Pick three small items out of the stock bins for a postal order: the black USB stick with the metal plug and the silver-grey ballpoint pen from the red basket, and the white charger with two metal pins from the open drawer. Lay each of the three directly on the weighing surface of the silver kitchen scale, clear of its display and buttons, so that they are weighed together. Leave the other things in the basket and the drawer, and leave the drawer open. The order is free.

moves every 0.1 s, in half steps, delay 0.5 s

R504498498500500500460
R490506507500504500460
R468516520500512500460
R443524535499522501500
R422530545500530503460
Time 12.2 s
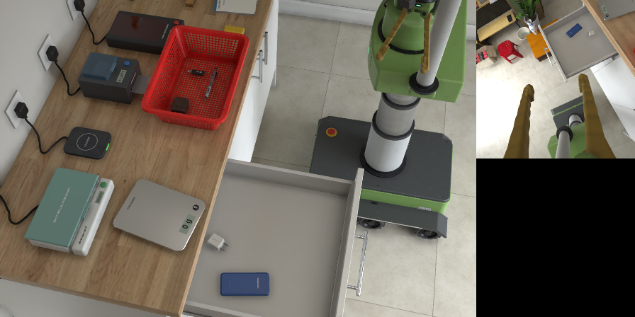C556 R586781505483588455412506547096e645701665

R407534553500534503460
R403534554500536506467
R399534556500536506500
R399530556500536506500
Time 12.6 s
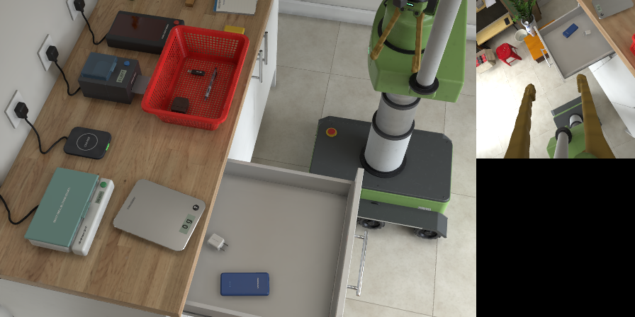C556 R581783508481588456415507552086e648702665

R396528553502538507500
R397528552502536507500
R397530555502536507500
R396530556502536507500
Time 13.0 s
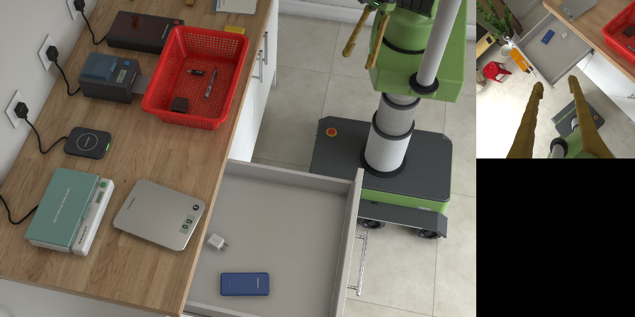C556 R559791520469587461430507571050e658702659

R397530557502534507500
R397534557503532506500
R403536557504530507500
R403540560504530507500
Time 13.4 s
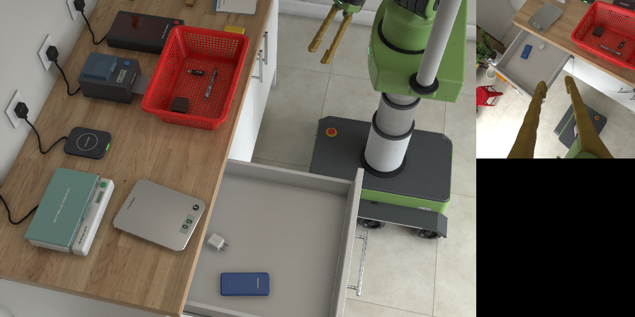C556 R536798531458585469451507587040e662697646

R407542561503530506500
R409544563503528506500
R407548564504528507500
R412548563506526505500
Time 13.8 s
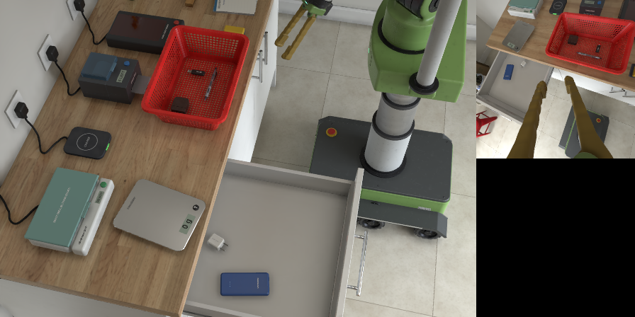C556 R512806544449584480472505596040e655691629

R413552561504524504500
R414556560504524504500
R417564557504522504500
R423574551504518504500
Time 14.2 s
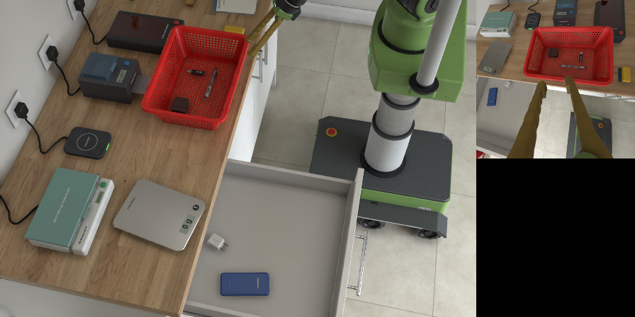C556 R491816557443582492492504600040e638687614

R431584542504516504500
R440588532503514503500
R453584524503512503500
R465576517503508500500
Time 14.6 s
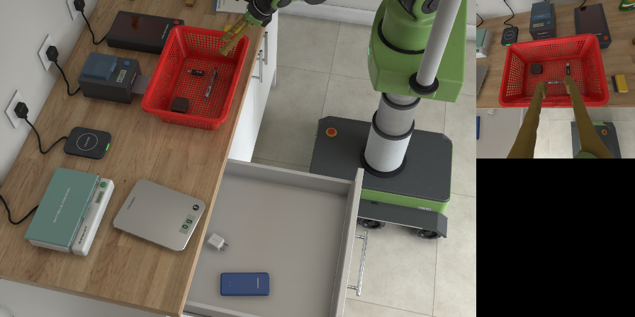C556 R471828571440580504510502599040e615687604

R476560511
R483544506501502499500
R492526503
R499510499500502500500
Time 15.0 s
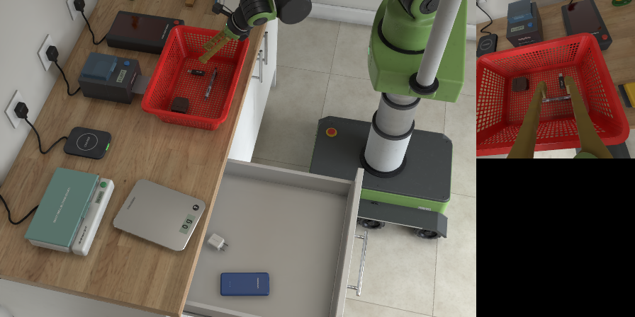C556 R458845579439578511520502598040e586694596

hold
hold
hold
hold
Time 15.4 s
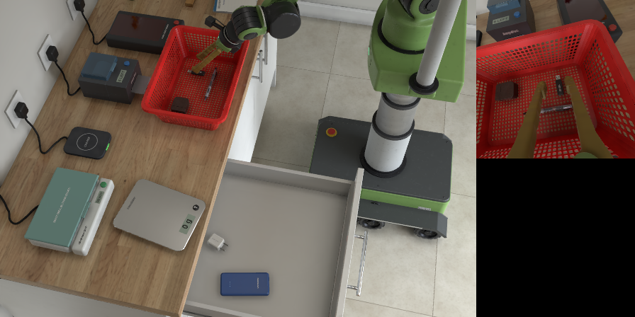C556 R451860582439578514523500597040e569702592

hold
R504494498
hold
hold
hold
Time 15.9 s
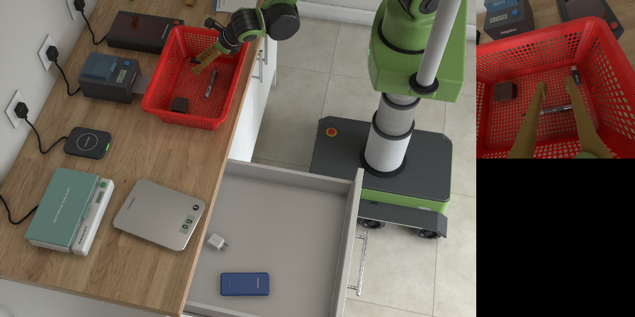C556 R451860582439578515524500597040e568703591

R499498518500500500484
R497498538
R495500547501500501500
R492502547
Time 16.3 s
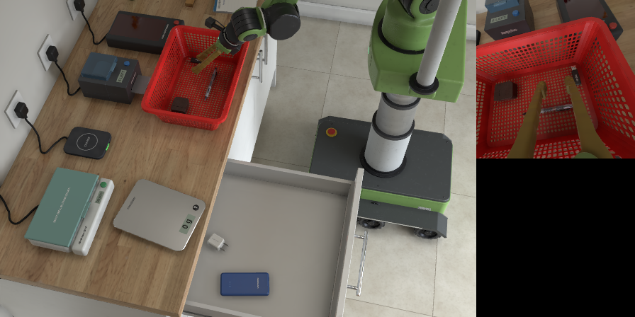C556 R451860582439578515524500597040e568702591

R493508540
R494514533
R495516520
R496514510
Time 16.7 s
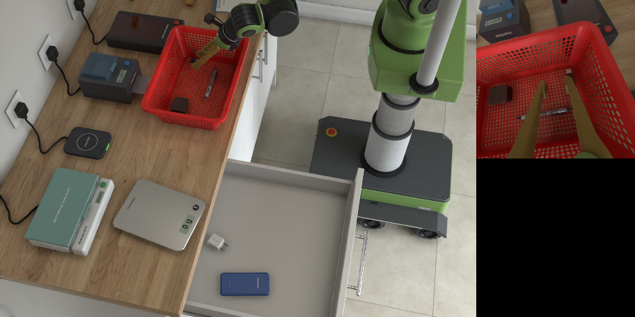C556 R450860587439578515524500597033e568702593

R499508501
hold
hold
hold
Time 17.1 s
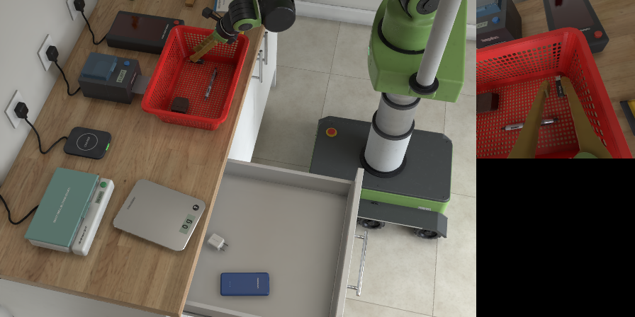C556 R448863596439578515524500597024e565704597

hold
R501502499500498500500
R500506500
R500508500
R501508499
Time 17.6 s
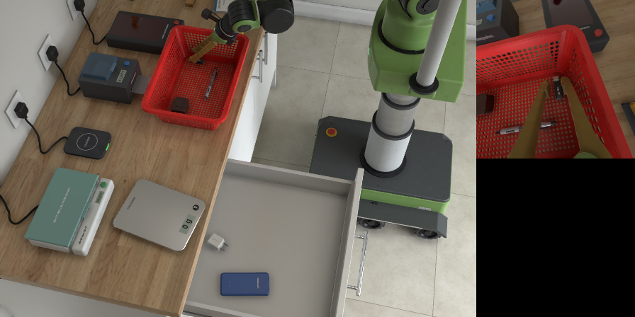C556 R447865596439578515524500597024e562705597

R501508499
R499508499
R499508499
R500508497
hold
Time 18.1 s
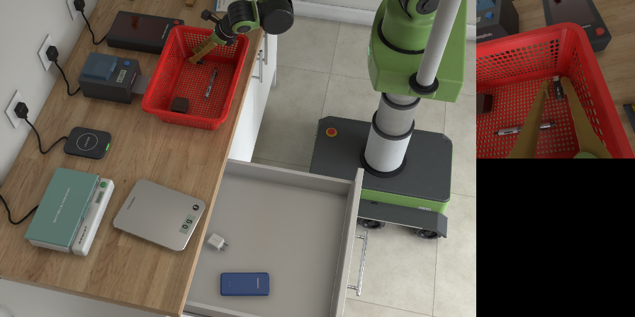C556 R447866597439578515523500597024e561706597

hold
hold
R503498500500500500476
hold
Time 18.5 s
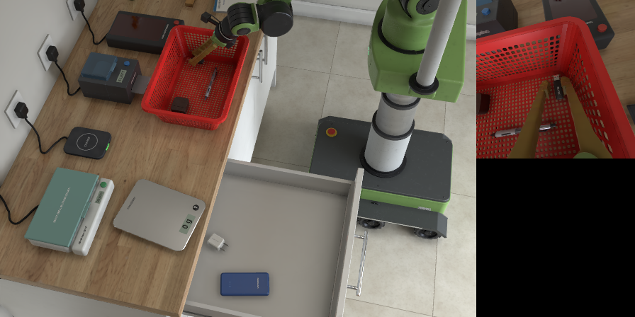C556 R446868596439578515523500597024e558708597

hold
hold
hold
hold
hold
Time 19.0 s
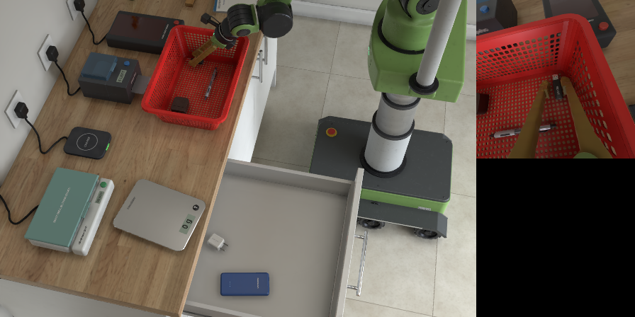C556 R446869596439578515523500597024e558708596

hold
hold
hold
R501476482500498500500
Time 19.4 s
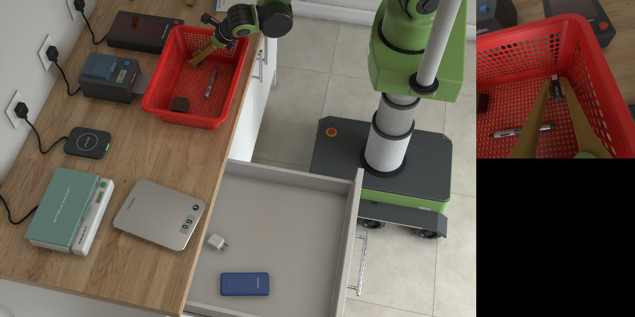C556 R446869596439578515523500597016e558708596

R499454460500494500500
R498436438500490500500
R490428423500488503500
R483430407500486503500
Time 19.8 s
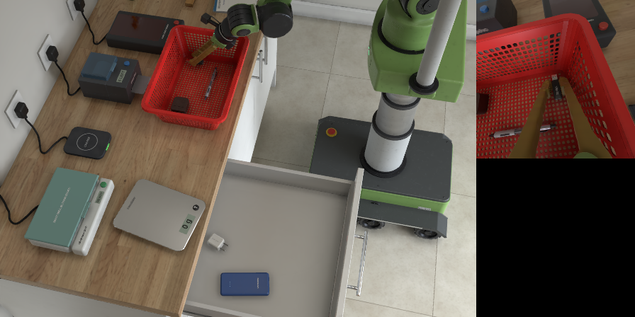C556 R446869596439578515523500597016e558708596

R478438397499484501500
R474446393499484501500
R472452392497484503500
R469454389497486503500
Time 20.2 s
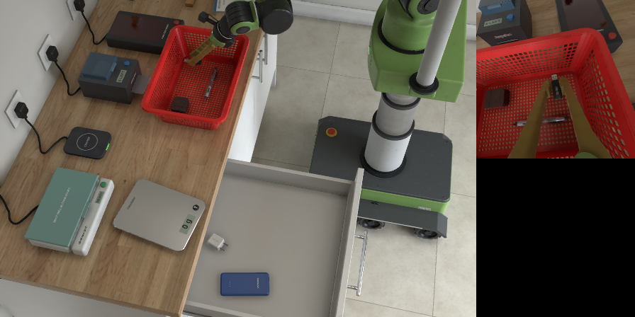C556 R446859586439578512518499598016e565703595

R469458389499486501500
R469466386499486501500
R471474385499486501500
R472484384499486501500
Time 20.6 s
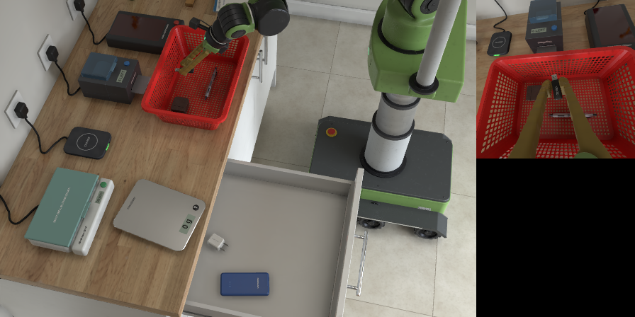C556 R441847567438578506509499600016e574699591

R473496382499486501500
R475508383499486501500
R478520383499486501500
R479530385499488501500
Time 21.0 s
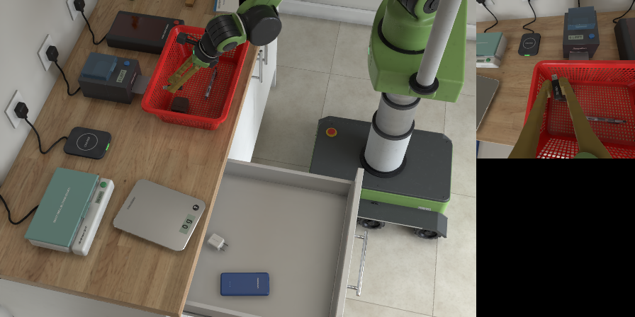C556 R434838539438578499498499600016e575700584

R482536387497490500500
R481542389497490500500
R482544393499488501500
R484550397500490500500
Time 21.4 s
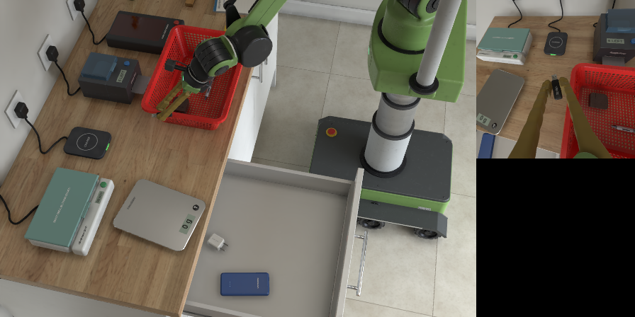C556 R428838513438578493488499599016e570705575

R485552407500492500500
R489550424
R491546442497494500500
R494538459
